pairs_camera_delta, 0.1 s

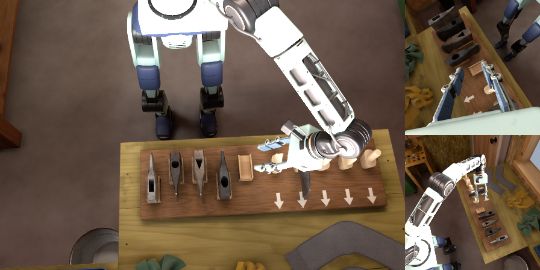R 167 60 1088, -54 19 82, 21 -91 35, 47. Base. Camera 1262, 0 -35 -94

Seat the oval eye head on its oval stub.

position x=-18 y=+7 z=+0 rotation rx=-1.2 ry=+8.5 rz=+14.5
